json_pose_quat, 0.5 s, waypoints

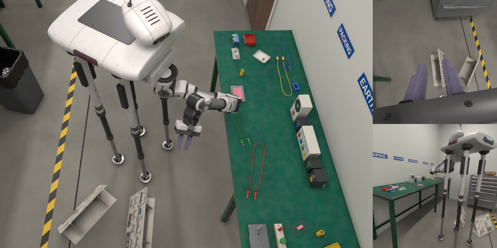R 501 -264 1113, 9 -62 -78, -79 -52 32, 26. Base. Camera 799 -817 2375, -23 46 -86, 86 51 3
{"arm": {"position": [0.501, -0.264, 1.113], "rotation": [0.277, 0.851, -0.404, 0.187], "gripper": 0.026}, "base": [0.000, 0.000, 0.000]}

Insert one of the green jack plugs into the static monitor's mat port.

{"arm": {"position": [0.588, -0.082, 1.112], "rotation": [0.226, 0.856, -0.394, 0.247]}}
